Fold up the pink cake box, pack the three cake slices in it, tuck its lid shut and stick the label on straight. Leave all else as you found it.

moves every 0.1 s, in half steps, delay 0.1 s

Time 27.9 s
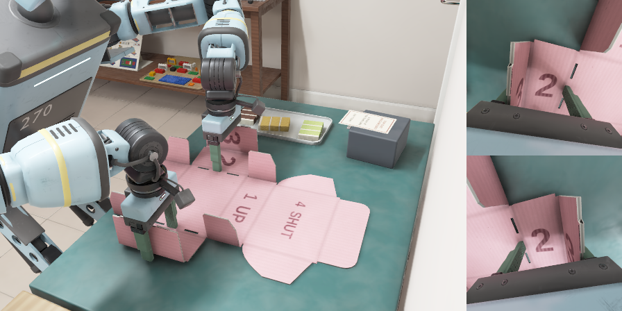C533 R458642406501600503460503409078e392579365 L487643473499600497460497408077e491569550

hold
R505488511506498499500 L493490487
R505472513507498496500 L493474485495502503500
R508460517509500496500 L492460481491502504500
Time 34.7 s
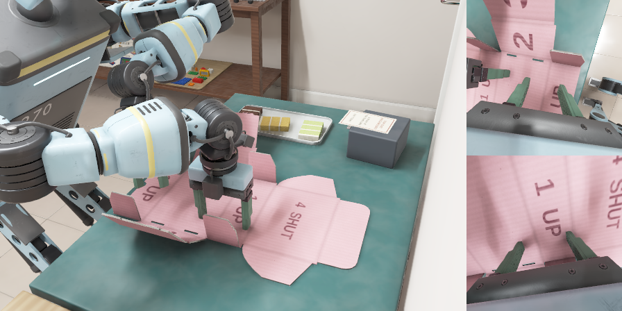C533 R488642419501600500591499460084e418583387 L450631435508591460412525540056e485566522

hold
hold
hold
L503502497
L505502497
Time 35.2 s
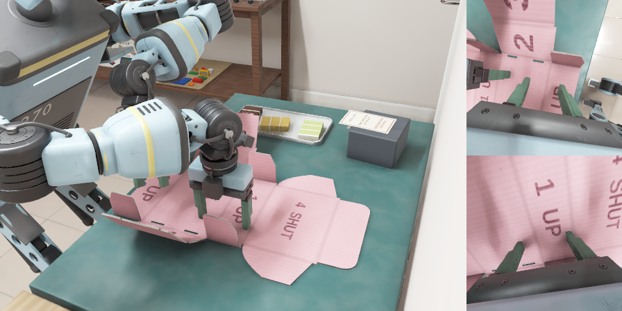C533 R488642419501600500591499460084e418583387 L450631435508591460412525540056e485566522

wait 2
L502502500
hold
L493504504509498502500
L476508511523496503500
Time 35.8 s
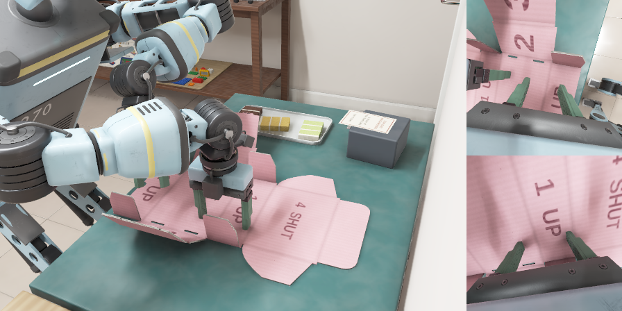C533 R488642419501600500591499460084e418583387 L450631434508591460412525540056e485566522

Re500516500 L459516517538494506500e469482441
L447526522550492505500
L455536520546494504500
L476548511526498505500
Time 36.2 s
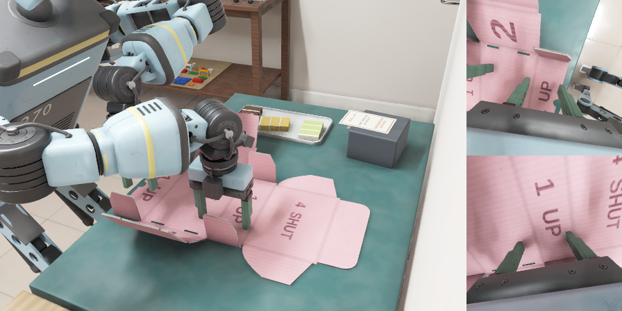C533 R488642419501600500591499460084e418583387 L443633438506598480410514541056e479564510

L495544503509498504500
L502530500
L509516496
L524506489500500498500
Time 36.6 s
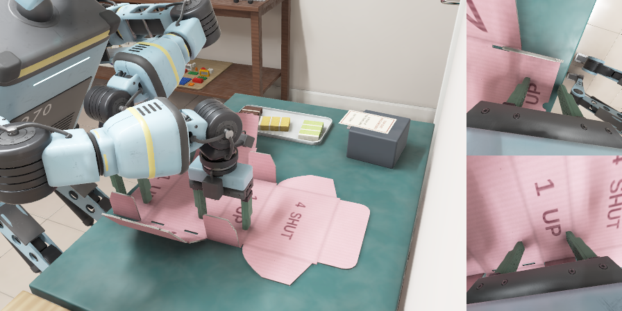C533 R488642419501600500591499460084e418583387 L438643440503600498409504540056e476569505

L530504487
L519504492500500498500
L513504495
hold
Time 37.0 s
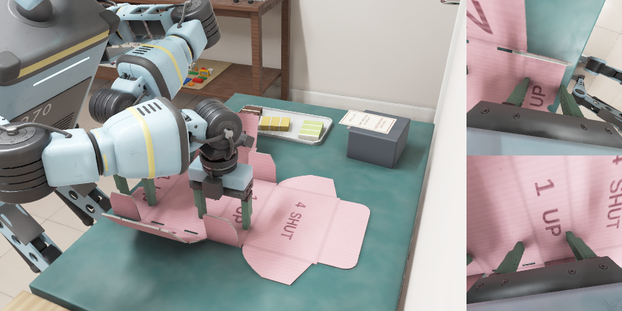C533 R488642419501600500591499460084e418583387 L441643439503600498409504541057e476570505

hold
L512494497
L512484497e498480502
L516472497496500493500
L519462494495500487500
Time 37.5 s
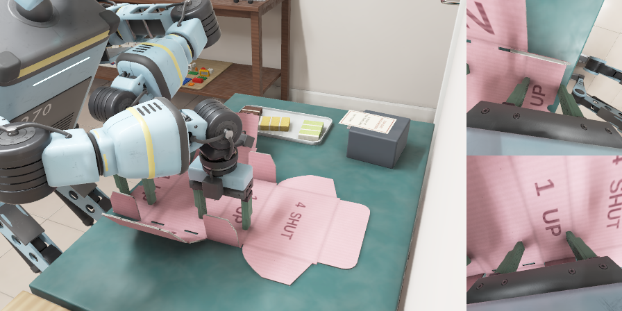C533 R488642419501600500591499460084e418583387 L441641439503600498409504541057e476568505

L525454490491500479500
L530452487488500474500
L538454486488500474500
L541460483490500475500
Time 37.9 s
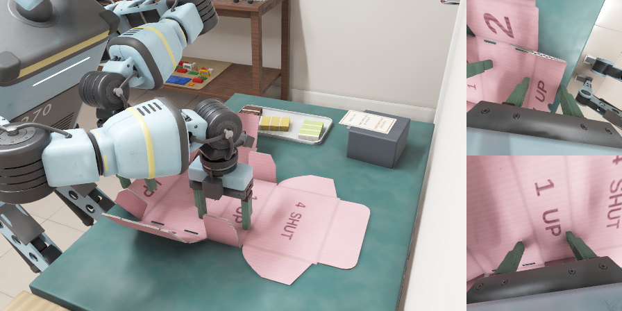C533 R488642419501600500591499459084e418583387 L443632438515599493410517540057e475561506

L547470481491500479500
L543478482492500483500e493474504
L521478493495500489500
L491480506
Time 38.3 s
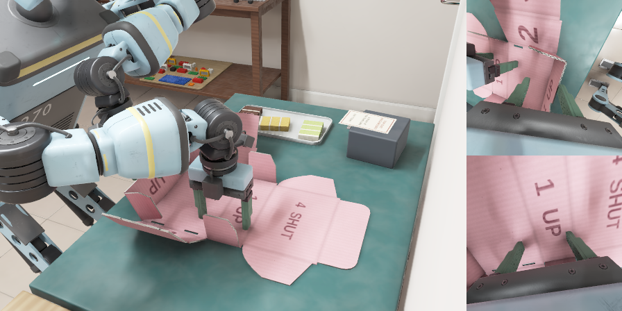C533 R488642419501600500591499459084e418583387 L450625435528595487413531539057e473554506

L459504517
L444536525
L453568521
L476578511498500500500e498532480
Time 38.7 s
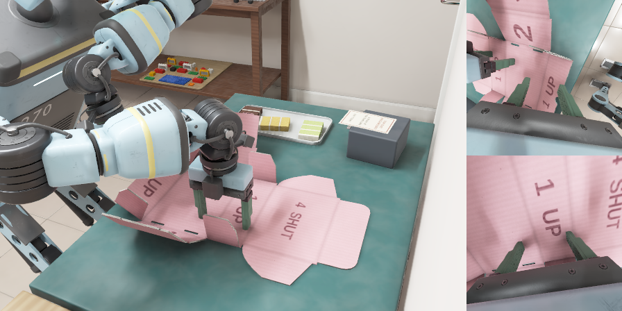C533 R488642419501600500591499459084e418583387 L445624437530594486414534539056e472553505

L509554496487506505500e519528512
L539514483474510514500e545520556
L554482476468514530500e564522594
L552464476468516540500
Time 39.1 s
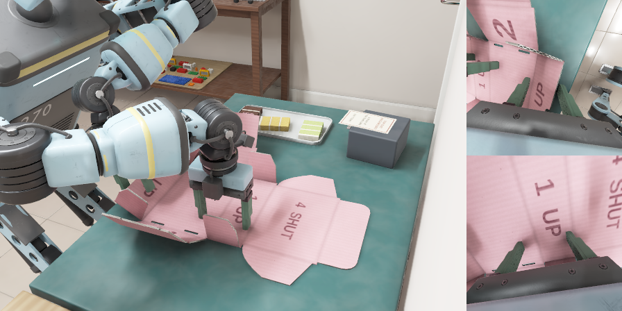C533 R488642419501600500591499459084e418583387 L443636438526593475414534539056e476559508

L537474484479510525500
L517490492492502508500
hold
hold
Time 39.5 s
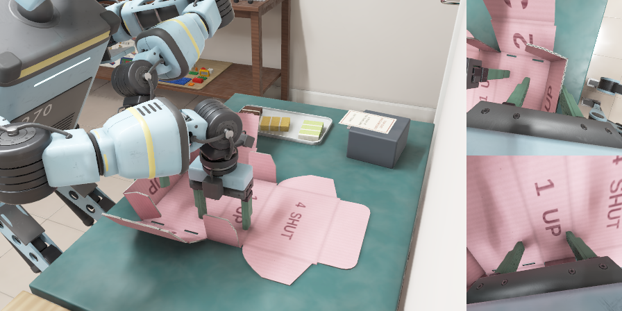C533 R488642419501600500591499459084e418583387 L450631435506591460412524540056e484564522

L501508494503502530460
L498516490504502554460
L502516491503500540460
L505512495501500514460
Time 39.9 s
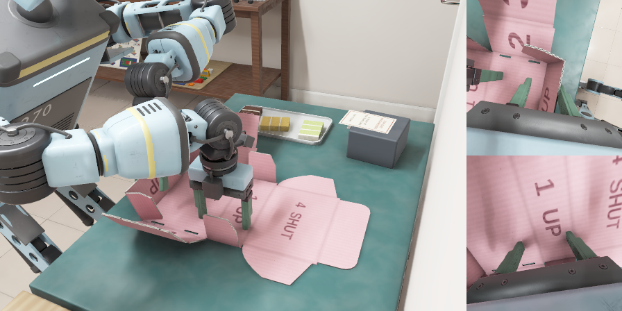C533 R488642419501600500591499459084e418583387 L449632434488591461409505541043e487570526

L503508495500502502472
R496526501
R500504498 L502504500500500500500
R500476492500500502500e497480497
